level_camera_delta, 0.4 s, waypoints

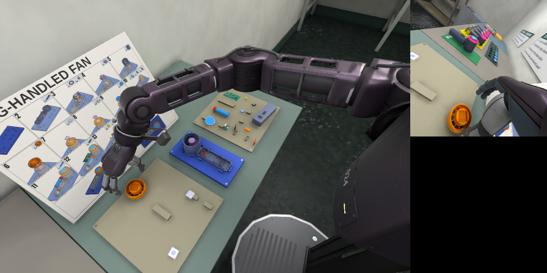R -199 487 242, 0 100 0, -65 0 -76, 64, tips 12 0 104, 20 78 105, 5 77 105, -8 34 55, -18 33 50. Base. Camera 561, -2 79 61, 100 2 0

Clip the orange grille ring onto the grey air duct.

R499556501500491500501t500500500i500500500m500500500r500500500l500500500 B500500500
